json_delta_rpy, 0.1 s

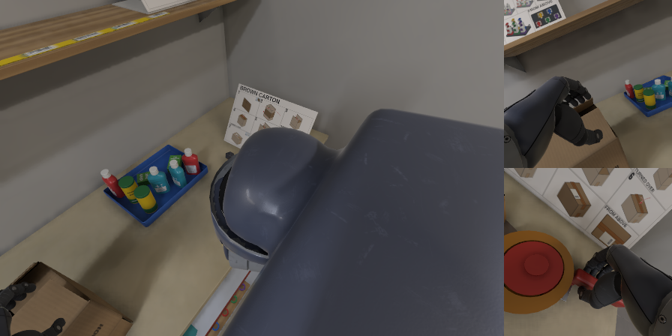R 255 -714 33, 0 0 -100, -27 -96 0, 24, tips 16 29 123, 21 66 124, 4 70 125, -12 71 122, -27 73 109. L 422 -44 386, 34 -45 -83, -84 24 -48, 62, tips 15 -8 124, 21 -84 125, 4 -86 126, -12 -85 122, -28 -88 109. Base. Head -70 47. Camera 60 -77 833, 23 -64 -74, -94 -34 0

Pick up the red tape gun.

{"right": {"grip": 0.13, "thumb": {"thumb_x": 0.9, "thumb_y": 10.3, "thumb_z": -2.7}, "index": {"index_x": -0.5, "index_y": -6.3, "index_z": -1.1}, "middle": {"middle_x": 0.0, "middle_y": -2.6, "middle_z": -1.1}, "ring": {"ring_x": 0.0, "ring_y": -2.9, "ring_z": 0.0}, "little": {"little_x": 0.0, "little_y": -2.8, "little_z": 0.0}}}
